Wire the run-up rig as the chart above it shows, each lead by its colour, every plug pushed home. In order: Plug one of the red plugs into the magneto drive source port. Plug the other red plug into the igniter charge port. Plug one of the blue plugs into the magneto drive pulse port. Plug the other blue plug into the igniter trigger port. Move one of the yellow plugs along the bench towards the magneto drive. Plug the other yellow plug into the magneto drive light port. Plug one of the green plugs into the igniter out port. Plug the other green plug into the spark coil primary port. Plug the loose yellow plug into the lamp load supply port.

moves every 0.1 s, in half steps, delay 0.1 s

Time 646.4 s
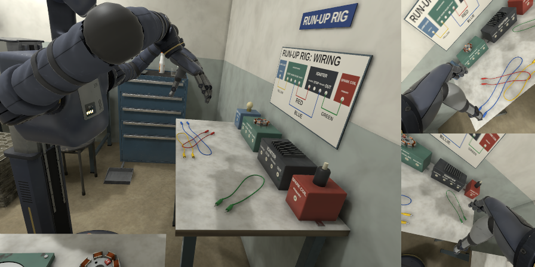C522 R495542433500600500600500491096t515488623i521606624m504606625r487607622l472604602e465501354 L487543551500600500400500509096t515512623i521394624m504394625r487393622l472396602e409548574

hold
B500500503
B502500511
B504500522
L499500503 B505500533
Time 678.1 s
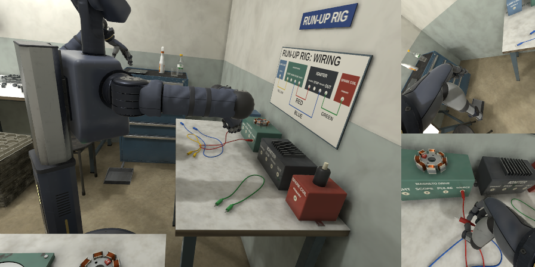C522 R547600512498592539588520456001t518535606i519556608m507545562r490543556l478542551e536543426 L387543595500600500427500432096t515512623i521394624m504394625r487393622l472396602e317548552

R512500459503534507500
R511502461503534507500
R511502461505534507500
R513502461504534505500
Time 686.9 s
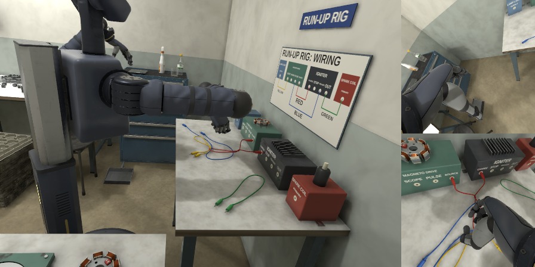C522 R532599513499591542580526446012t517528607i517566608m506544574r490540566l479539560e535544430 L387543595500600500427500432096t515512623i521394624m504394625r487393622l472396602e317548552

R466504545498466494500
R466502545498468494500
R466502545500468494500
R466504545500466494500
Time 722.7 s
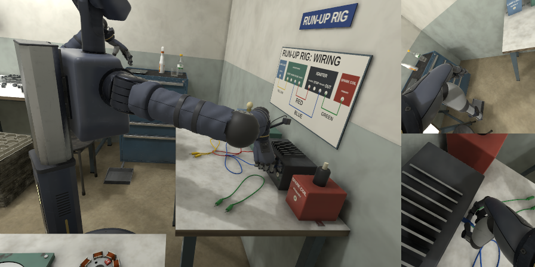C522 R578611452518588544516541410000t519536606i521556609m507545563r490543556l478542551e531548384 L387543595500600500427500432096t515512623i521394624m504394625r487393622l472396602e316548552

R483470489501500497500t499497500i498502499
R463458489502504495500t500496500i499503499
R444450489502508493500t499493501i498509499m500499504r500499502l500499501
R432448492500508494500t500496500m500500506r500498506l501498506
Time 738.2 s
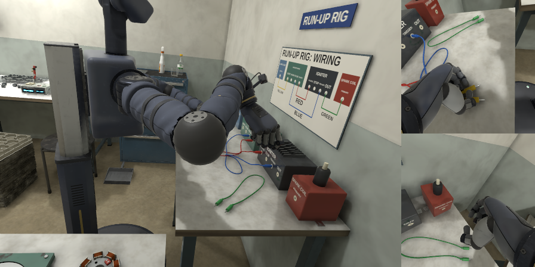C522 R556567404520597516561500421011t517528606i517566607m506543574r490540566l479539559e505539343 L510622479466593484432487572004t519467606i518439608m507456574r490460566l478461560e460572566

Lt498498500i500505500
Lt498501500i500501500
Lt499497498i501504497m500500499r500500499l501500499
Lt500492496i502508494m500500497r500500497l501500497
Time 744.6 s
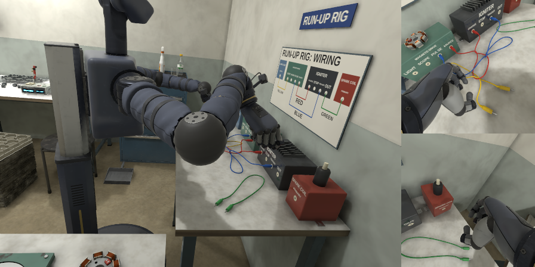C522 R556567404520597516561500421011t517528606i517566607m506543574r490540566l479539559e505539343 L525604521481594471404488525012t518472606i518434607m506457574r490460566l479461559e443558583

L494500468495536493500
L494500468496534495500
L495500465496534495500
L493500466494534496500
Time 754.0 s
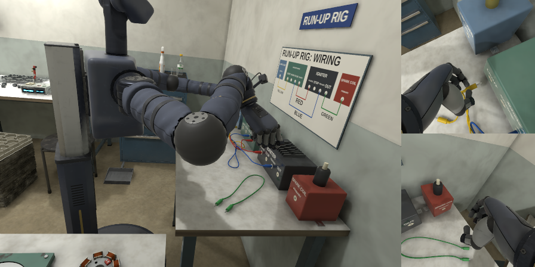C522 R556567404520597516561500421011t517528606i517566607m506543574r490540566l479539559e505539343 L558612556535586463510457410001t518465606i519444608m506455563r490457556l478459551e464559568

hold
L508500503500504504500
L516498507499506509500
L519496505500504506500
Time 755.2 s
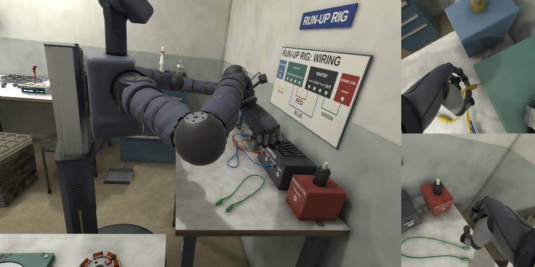C522 R556567404520597516561500421011t517528606i517566607m506543574r490540566l479539559e505539343 L564611558530587462509458410001t517465606i520444608m506455563r490457556l478459551e471557561

Lt503491496i501509494
Lt503490495i502510493
Lt503489494i502511492
Lt503487494i502512492
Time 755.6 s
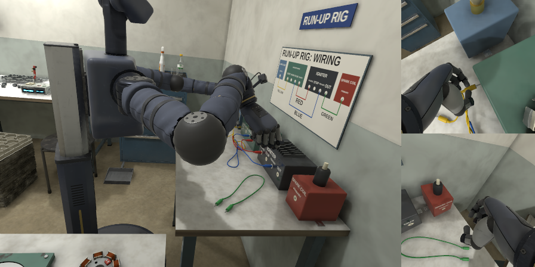C522 R556567404520597516561500421011t517528606i517566607m506543574r490540566l479539559e505539343 L564611558530587462509458410001t516466606i519444608m506455563r490457556l478459551e471557560

hold
Lt504488494i500513491
hold
L501500502
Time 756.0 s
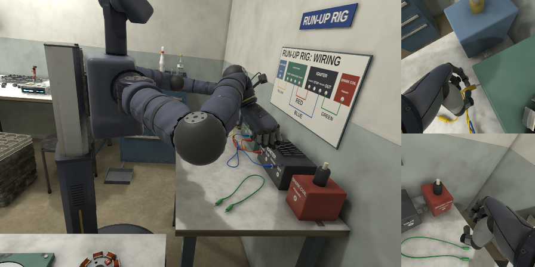C522 R556567404520597516561500421011t517528606i517566607m506543574r490540566l479539559e505539343 L564611558530587462509458410000t516465606i520445608m506455563r490457556l478459551e471557560

L494500500t503489495i502510494m500499499
L483500500t503491496i502509495
L476500499t502495498i501505497e479500523
L471500498e478498526
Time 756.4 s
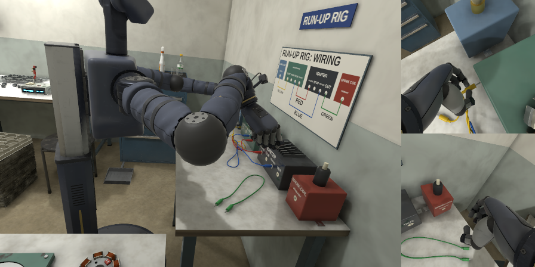C522 R556567404520597516561500421011t517528606i517566607m506543574r490540566l479539559e505539343 L562611558530587462509458410001t518466606i519445608m506454562r490457556l478459551e469557563

L471500496
L473500496t501494497
hold
L496500500
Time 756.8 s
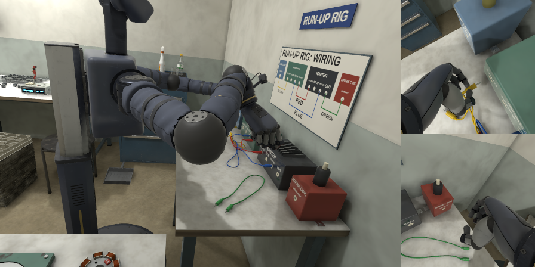C522 R556567404520597516561500421011t517528606i517566607m506543574r490540566l479539559e505539343 L557611557530587462509458410001t519466607i519445608m506454562r490457556l478459551e465557567

hold
hold
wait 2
L501498502500502500500
L510498503500510496500
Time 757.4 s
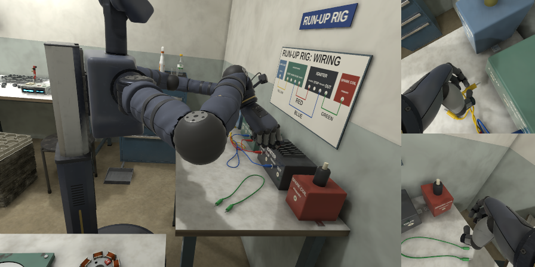C522 R556567404520597516561500421011t517528606i517566607m506543574r490540566l479539559e505539343 L556611557530587462509458410002t519466607i519445608m506454562r490457556l478459551e464557568

L519498504501516491500
L523500504500512494500
L525500503
L520498503
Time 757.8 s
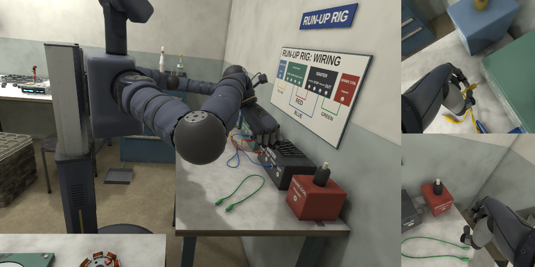C522 R556567405520597516561500421011t517528606i517566607m506543574r490540566l479539559e505539343 L560611558530586459499457410002t519466607i519445608m506454562r490457556l478459551e466558566

L513498501
L509498501
L509500501
L509500501
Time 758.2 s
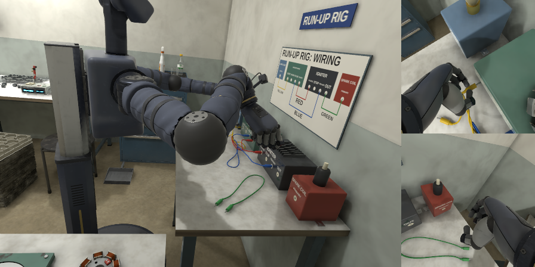C522 R556567404520597516561500421011t517528606i517566607m506543574r490540566l479539559e505539343 L563611558530586459499457410002t519466607i519445608m506454562r490457556l478459551e468557563

L507500502
L505498502
Lt500493497i501506496
Lt500492496i502508495
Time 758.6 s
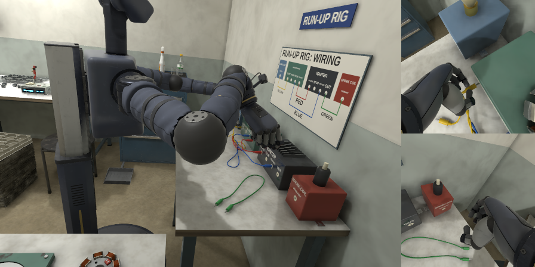C522 R556567404520597516561500421011t517528606i517566607m506543574r490540566l479539559e505539343 L565611558530586459500457409002t519466607i519444608m506454562r490457556l478459551e469557563

Lt500491496i502509495
L502500499t501488494i503512493m500501501
L504500499t502482489i503517488r500500501
L508502499t502480488i504518487
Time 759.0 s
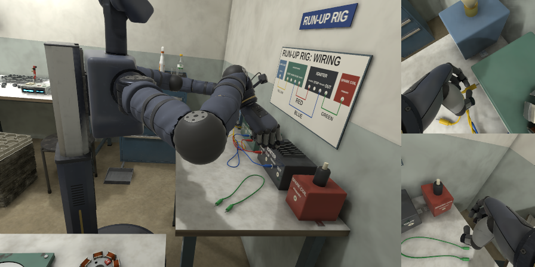C522 R556567405520597516561500421011t517528606i517566607m506543574r490540566l479539559e505539343 L565611558530586459500457410001t518466607i518444608m506455562r490457556l478459551e469557563

L512502498t503479487i505519486r499500500
L514500497i505519485r500500499
L514500499t503479486
L516500498
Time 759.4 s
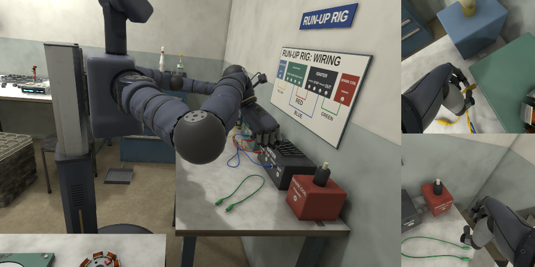C522 R556567405520597516561500421011t517528606i517566607m506543574r490540566l479539559e505539343 L566611558530586459500457409001t518466607i519444608m506455563r490457556l478459551e471557561

L518500497
L520500496
hold
L512500498
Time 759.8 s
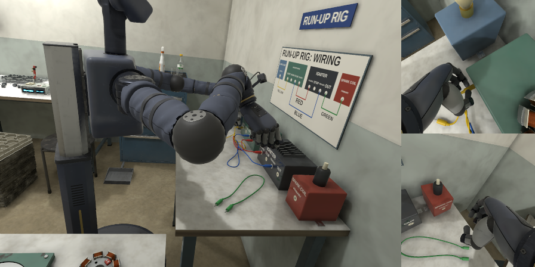C522 R555567405520597516561500421011t517528606i517566607m506543574r490540566l479539559e505539343 L568612558531586459500457410000t516465606i519444608m506455563r490457556l478459551e472557558

L508498499
hold
L508496499
hold
L502496499
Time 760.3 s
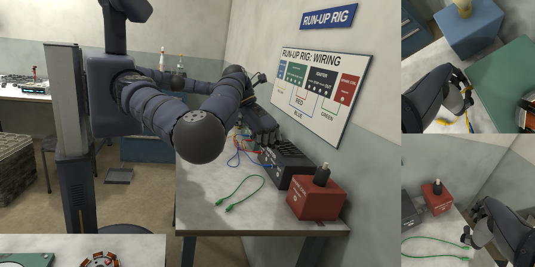C522 R555567404520597516561500421011t517528606i517566607m506543574r490540566l479539559e505539343 L568612558530586459500457410000t516465606i519444608m506455563r490457556l478459551e473557558

L496498500
L494498500
L493498498
hold
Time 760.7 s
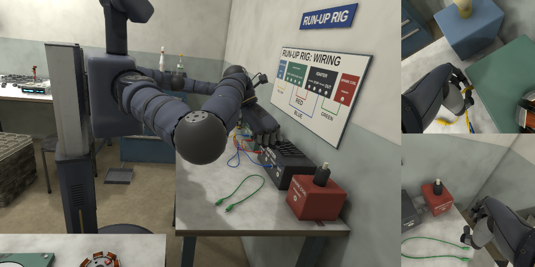C522 R556567404520597516561500421011t517528606i517566607m506543574r490540566l479539559e505539343 L568611558531586459500457410000t517465607i519444608m506455563r490457556l478459551e472557560

L494498500
hold
R498498501
Lt502484490i503515489
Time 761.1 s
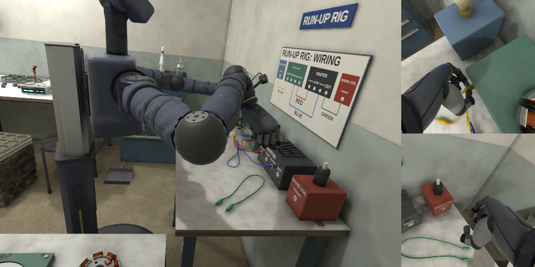C522 R556567404520597516561500421011t517528606i517566607m506543574r490540566l479539559e505539343 L567611558530586459499457410000t518465607i519444608m506455563r490457556l478459551e471557560

L498498501t501494497i501506497
R497500499 Lt500501500i500499500
R497500499 L493486505t500502500i499498500
L484476508t500504500i500496500
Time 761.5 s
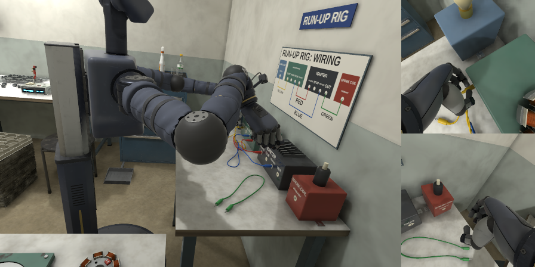C522 R556567404520597516561500421011t517528606i517566607m506543574r490540566l479539559e505539343 L567611558530586459500457410002t518466607i519444609m506455563r490457556l478459551e471556560

L470466505499496498500t500505500i499493500m500500501r500501501l500500501e472484539
L452460499499492498500t499505500i499492500m500501505r500502504l500501503
L439452492499488498500m500500506r500501503
L431448484499486498500m500500506r500501506l501502505
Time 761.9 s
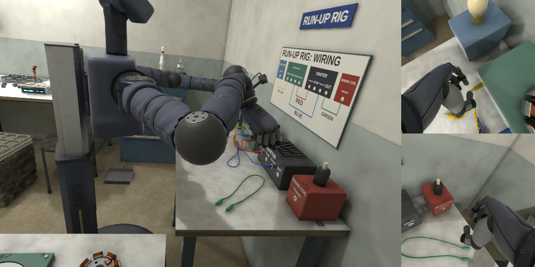C522 R556567405520597516561500421011t517528606i517566607m506543574r490540566l479539559e505539343 L561604559533586460502458409010t518471607i518437608m506456565r490458558l478459552e465554567

L438440483499488498500i500499499m500500506r500501505l500500504
L447432486499492498500i500500499r500500504l500500503
L458422491r500500502l500500502e478466521
L466418496500498500500m500500501r500500502e483458517
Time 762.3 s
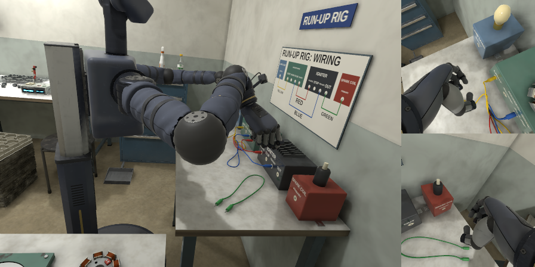C522 R556567405520597516561500421011t517528606i517566607m506543574r490540566l479539559e505539343 L548591556538585464509458410012t517472607i517434608m506456573r490459564l478460557e456551576

L473426498l501500501
L480440497m500500501l501500501
L490464497
hold
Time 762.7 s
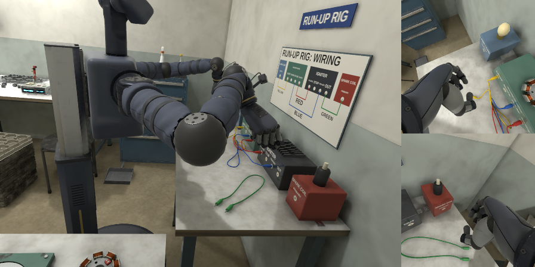C522 R556567404520597516561500421011t517528606i517566607m506543574r490540566l479539559e505540343 L542575555539585464510458410012t517472607i517434608m506456574r490459566l479460559e453543579

hold
hold
hold
L500498500 B500500494
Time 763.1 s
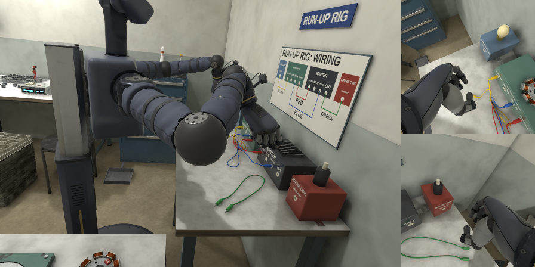C522 R556567405520597516561500421011t517528606i517566607m506543574r490540566l479539559e505540343 L541574555538585464510458410012t517472607i517434608m506456574r490459566l479460559e453543579

B500500484
B500500472
R500500496 L500500496 B500500461
L502500495 B500500451
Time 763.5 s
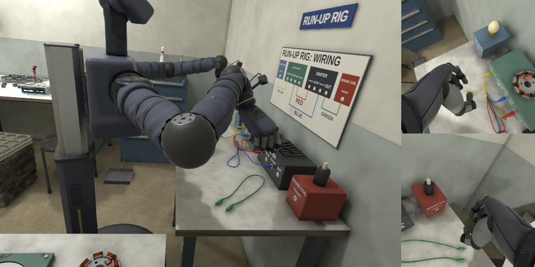C522 R553567397521597514557500418011t517528606i517566607m506543574r490540566l479539559e500540339 L547574548536585462504457410012t517472607i517434608m506456574r490459566l479460559e459543578

R499500496 B500500442
B500500436
B500500430
L499498498 B500500426
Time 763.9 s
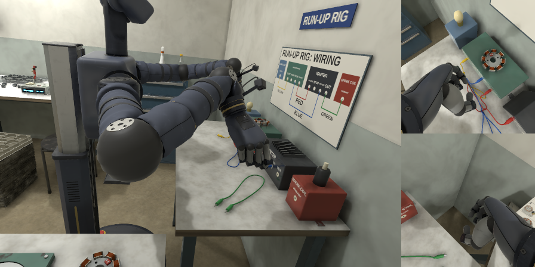C522 R540567372523597510541500409011t517528606i517566607m506543574r490540566l479539559e479540327 L562574522529585456488457410012t517472607i517434608m506456574r490459566l479460559e480543568

R499500498 L499498498500502500500 B500500424
B500500423
L500500500500500500500 B500500424
B500500427
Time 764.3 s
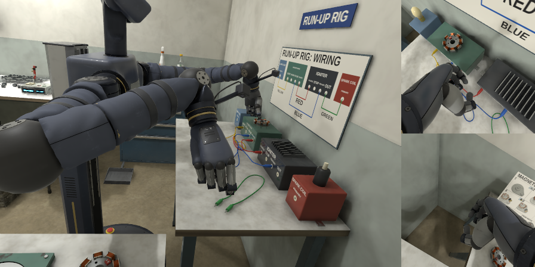C522 R517567346525597505518500402011t517528606i517566607m506543574r490540566l479539559e448540316 L574574486517585450467457416012t517472607i517434608m506456574r490459566l479460559e505543551

B500500432
L499500503 B501500438
B501500446
Lt500499500 B500500455
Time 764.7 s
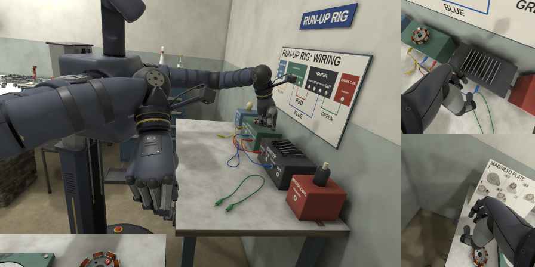C522 R491567326526597499496500400011t517528606i517566607m506543574r490540566l479539559e413540312 L578574450506585448449458425012t517472607i517434608m506456574r490459566l479460559e526543526

R501498504 B500500465
B500500476
L500500504 B500500488
R503500503 L500500506
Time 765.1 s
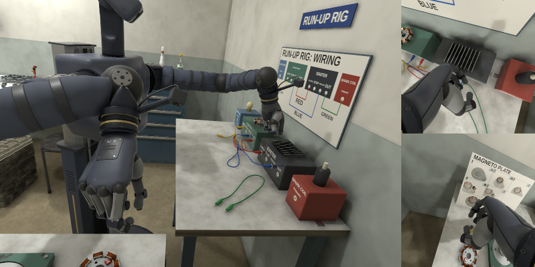C522 R481567321526597497488500401011t517528606i517566607m506543574r490540566l479539559e402540313 L577574438502585448443458429011t517472607i517434608m506456574r490459566l479460559e532543517

hold
hold
hold
hold
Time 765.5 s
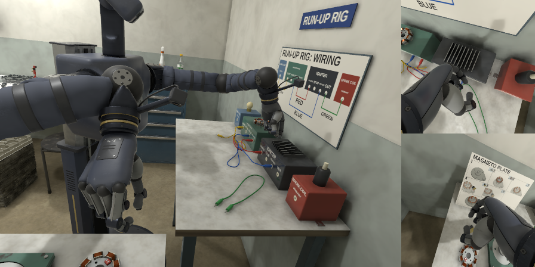C522 R482567321525597497488500401011t517528606i517566607m506543574r490540566l479539559e402540313 L577574439502585447443457430011t517472607i517434608m506456574r490459566l479460559e532543517

hold
L501500502500502500500
L503500501501506497500
L505500502502510495500
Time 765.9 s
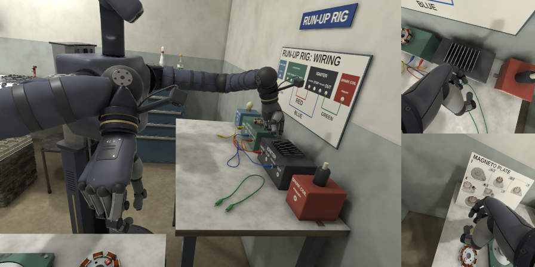C522 R482567321525597497488500401011t517528606i517566607m506543574r490540566l479539559e402540313 L577574439501585448442458430011t517472607i517434608m506456574r490459566l479460559e531543518

L505500502505514492500
L508500503506516489500
L510500505506520487500
L508500505508526486500
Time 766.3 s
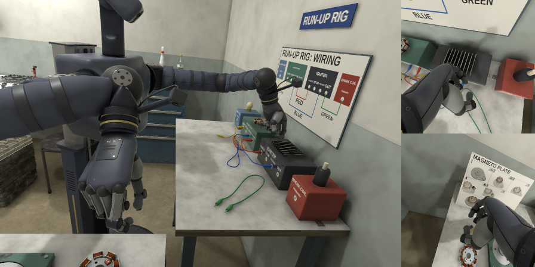C522 R482567321525597497488500401011t517528606i517566607m506543574r490540566l479539559e403540313 L579574439501587451432465436011t517472607i517434608m506456574r490459566l479460559e531543519

L510500505511530483500
Re498500501 L511498506514532480500e496506517
L512498508517536476500e495508519
L512498508518540476500e495504519
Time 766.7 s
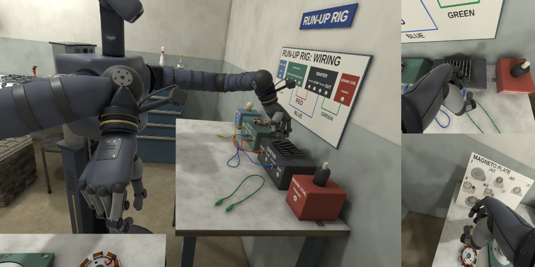C522 R482567321525597497488500401011t517528606i517566607m506543574r490540566l479539559e402539313 L581574441503591458415480452011t517472607i517434608m506456574r490459566l479460559e530543522

L513498510522542474500e493502522
L513498510525544471500e492504524
L513496510528546468500e492508523
Re500496500 L511494511534548465500e490506525
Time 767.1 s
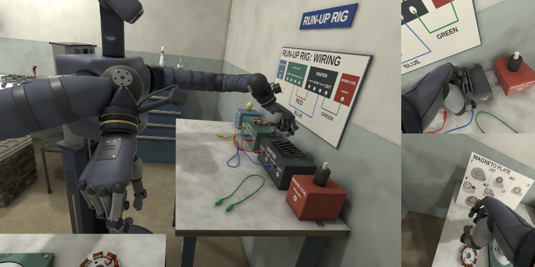C522 R482567321525597497488500401011t517528606i517566607m506543574r490540566l479539559e403540313 L585574444511596473402506482011t517472607i517434608m506456574r490459566l479460559e529544527

L507492512539550463500e490502525
L507492512543552462500e489504528
L507486512546552458500e487504528
Re500500500 L504484511549552455500e486504531
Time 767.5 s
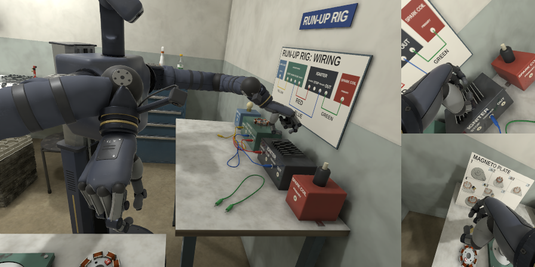C522 R482567321525597497488500401011t517528606i517566607m506543574r490540566l479539559e402539313 L588571447536593498412535532011t517471607i517434608m506456574r490459566l479460559e526545534

L503474507551552450500e485498534
L504462505556554440500e483500534
L505438496560556429500e483494533
L499414486564556415500
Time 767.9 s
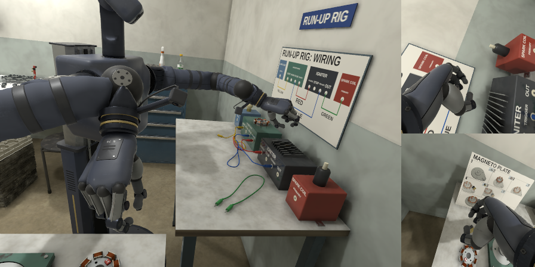C522 R482567321525597497488500401011t517528606i517566607m506543574r490540566l479539559e403540313 L590561448576564509455542579011t517471607i517434608m506456574r490459566l479460559e523544541

L486392475565556402500
L469384469566554395500
L450390466569550390500
L430408463572546388500
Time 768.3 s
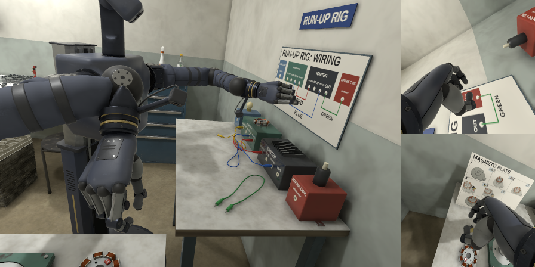C522 R482567321525597497488500401011t517528606i517566607m506543574r490540566l479539559e402539313 L584534441599490486514505599011t517471607i517434608m506456574r490459566l479460559e519540548

L415432464573544386500
L404460469573542386500
L401492476575538385500
L402520487576536387500
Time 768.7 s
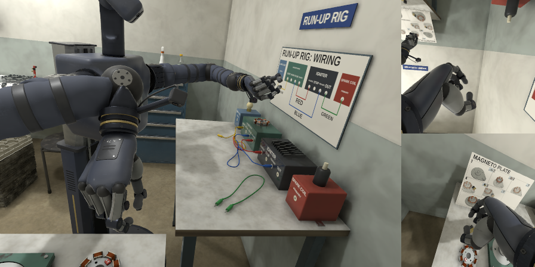C522 R482567321525597497488500401011t517528606i517566607m506543574r490540566l479539559e402539313 L565523433560443444520443580011t517471607i517434608m506456574r490459566l479460559e515536553

L411544496576536391500
L423562506576538397500
L439572515573538407500
L452572521569536419500
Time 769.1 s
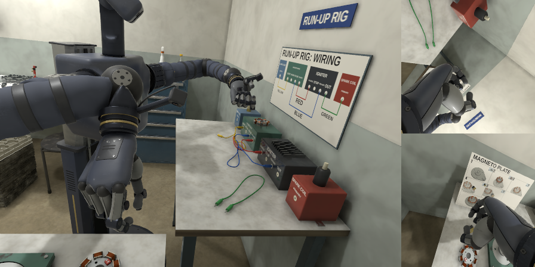C522 R482567321525597497488500401011t517528606i517566607m506543574r490540566l479539559e402539313 L544534432495465407471411535011t517471607i517434608m506456574r490459566l479460559e509531559

L467566526568534433500
L477558530565532442500
L489550537564528449500
L498540544562524454500
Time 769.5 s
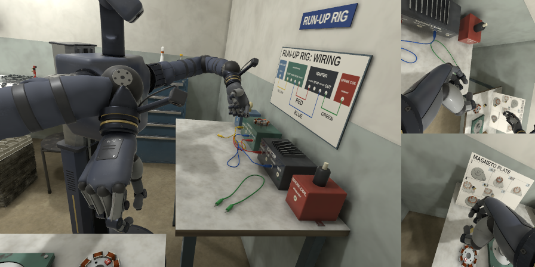C522 R482567321525597497488500401011t517528606i517566607m506543574r490540566l479539559e402539313 L536551438467523409433426505011t517471607i517434608m506456574r490459566l479460559e508528560

L506530549559522458500
L512522553556518463500
L518514557553514466500e503482490
L521506558550512470500e503484490
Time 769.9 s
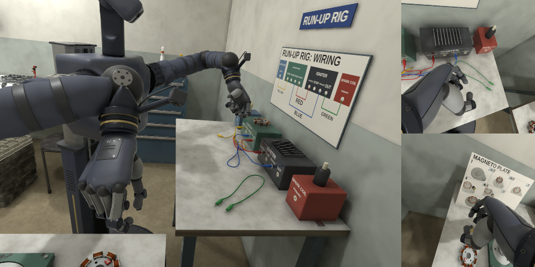C522 R482567321525597497488500401011t517528606i517566607m506543574r490540566l479539559e403540313 L539560453471573438412455488011t517471607i517434608m506456574r490459566l479460559e508521557

L520496557547508473500e503482490
L519490555544506476500
L518486551541504478500
L516484547538502481500
